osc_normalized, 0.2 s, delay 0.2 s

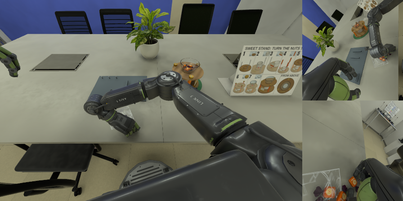R 339 30 -3, -1 1 -100, -53 -85 0, 18, tips 17 23 107, 17 70 108, 6 43 74, -10 40 66, -21 39 60. L 425 313 339, 0 0 -100, -48 88 0, 29, tips 15 -25 125, 24 -68 125, 7 -69 125, -10 -40 66, -21 -39 59. Base. Head -16 50. Camera 96 -18 506, 61 -17 -77, -27 -96 0

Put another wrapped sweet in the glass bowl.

[0.005, -0.001, -0.006, 0.000, 0.000, 0.000, 0.71, 0.000, 0.033, 0.000, 0.000, -0.032, 0.000, 0.000, 0.000, 0.000, 0.000, 0.000, 0.000, 0.000, 0.000, 0.000, 0.000, 0.000, 0.000, 0.000, 0.000, 0.000, 0.40, 0.000, 0.000, 0.000, 0.000, 0.000, 0.000, 0.000, 0.000, 0.000, 0.000, 0.000, 0.000, 0.000, 0.000, 0.000, 0.000, 0.000, 0.000, 0.000, 0.000]
